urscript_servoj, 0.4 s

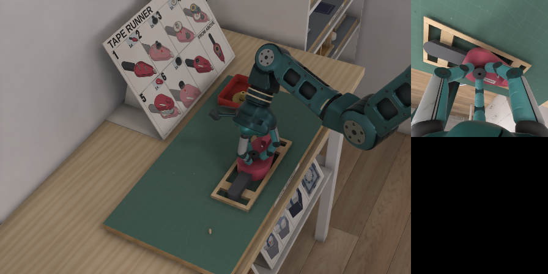R joints 5 23 77 40 -106 85, 497 31 76, 1 0 -100, 16 -99 0, 26, tips 0 -21 153, 19 11 153, -19 11 153. Torso joints 766. Camera -172 821 1098, 53 -50 -68, -71 -70 -3
servoj([0.0893, 0.3965, 1.3372, 0.7042, -1.8490, 1.4818])
rq_move(209)
set_thumb([0.000, -0.021, 0.153])
set_index([0.019, 0.011, 0.153])
set_middle([-0.019, 0.011, 0.153])
set_torso([0.766])

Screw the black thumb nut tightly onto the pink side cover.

servoj([0.0929, 0.3773, 1.3696, 0.7086, -1.7936, 1.5775])
rq_move(241)
set_thumb([0.000, -0.012, 0.149])
set_index([0.007, 0.004, 0.148])
set_middle([-0.007, 0.004, 0.147])
